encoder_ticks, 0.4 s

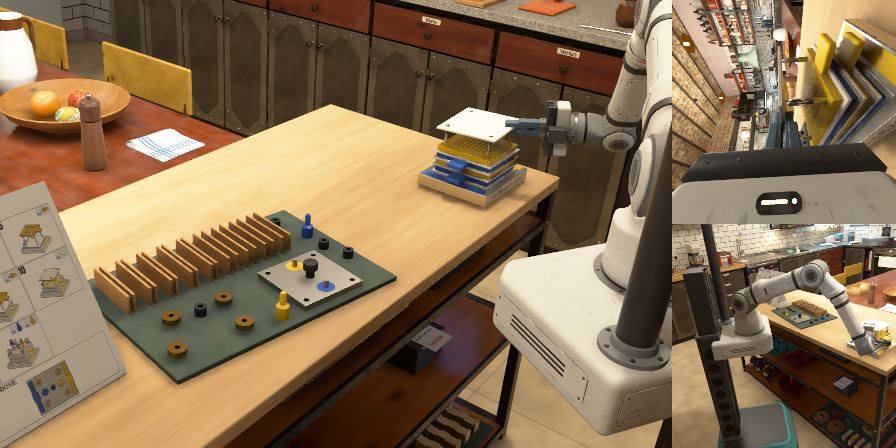R joints 35 63 87 -94 -87 118, 666 -153 146, 54 84 -8, -2 -8 -100, 3. Torso joints 550. Base. Camera -692 854 775, 80 -36 -48, -38 -92 5
2447,2768,3035,979,1057,3394,3,550,0,0,2048

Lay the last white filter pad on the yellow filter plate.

2446,2779,3030,980,1057,3388,0,550,0,0,2048
